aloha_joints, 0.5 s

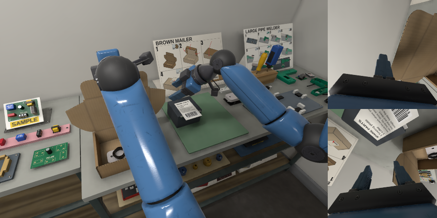R joints -2 6 111 12 -74 -40, 601 -152 180, 66 22 -72, -57 77 -29, 59. L joints -12 14 113 7 -58 84, 669 67 333, 89 -30 -34, -33 10 -94, 0. Torso joints 773. Base. Camera 215 248 566, 56 -50 -66, -66 -75 1
[-0.207, 0.249, 1.981, 0.126, -1.015, 1.470, 0.00, -0.038, 0.103, 1.936, 0.205, -1.296, -0.692, 0.63, 0.773, 0.000, 0.000, 0.000]

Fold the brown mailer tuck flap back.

[-0.224, 0.262, 1.906, 0.141, -0.952, 1.451, 0.00, -0.060, 0.140, 1.876, 0.126, -1.156, -1.016, 0.63, 0.773, 0.000, 0.000, 0.000]
